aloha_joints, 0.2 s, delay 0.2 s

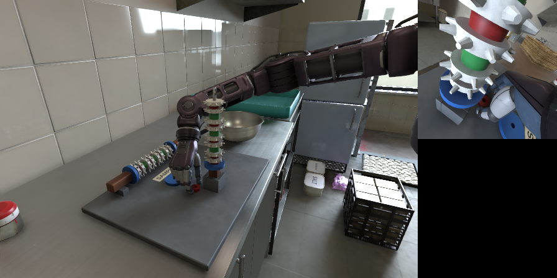R joints 76 23 -99 57 128 -64 -66, 517 -38 27, -24 0 -97, 0 100 0, 18, tips 12 18 104, 12 61 105, 5 36 63, -9 34 56, -18 33 50. Torso joints 763. Base. Camera 284 401 372, 37 -84 -40, -92 -40 -1
[1.321, 0.395, -1.730, 0.996, 2.240, -1.116, -1.156, 0.22, 0.012, 0.018, 0.104, 0.012, 0.061, 0.105, 0.005, 0.036, 0.063, -0.009, 0.034, 0.056, -0.018, 0.033, 0.050, 0.763, 0.000, 0.000, 0.000]

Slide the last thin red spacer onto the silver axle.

[1.320, 0.395, -1.730, 0.993, 2.240, -1.116, -1.158, 0.14, 0.013, 0.024, 0.104, 0.012, 0.057, 0.105, 0.005, 0.036, 0.063, -0.009, 0.034, 0.055, -0.018, 0.033, 0.050, 0.763, 0.000, 0.000, 0.000]
